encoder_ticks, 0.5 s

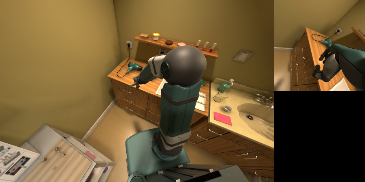R joints -4 13 129 -1 0, 535 49 215, 2 0 -100, 100 7 2, 10, tips 17 29 106, 17 65 108, 6 43 74. Torso joints 655. Base. Head -12 52. Camera 14 157 821, 61 -13 -78, -21 -98 0
2002,2200,3519,2039,2046,10,17,29,106,17,65,108,6,43,74,655,0,0,2048,1910,2635

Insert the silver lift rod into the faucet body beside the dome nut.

2000,2200,3520,2038,2048,10,17,29,107,17,65,108,6,44,74,655,55,9,2259,1910,2635
